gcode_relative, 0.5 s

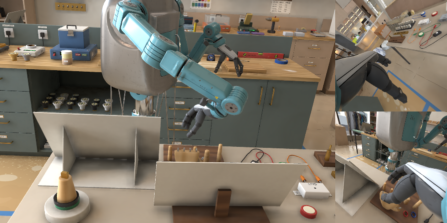R 361 -383 204, -45 -20 -87, -52 85 7, 44, tips 15 17 124, 24 76 125, 6 76 125. L 370 176 278, 0 0 -100, -100 0 0, 96, tips 15 12 123, 21 -106 124, 4 -106 125. Base. Camera 645 -1321 686, -33 86 -39, 92 38 5

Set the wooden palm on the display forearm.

T1 G91 G1 X-4.0 Y87.4 Z-19.1 A0.1 B0.0 C-3.9 S44.6
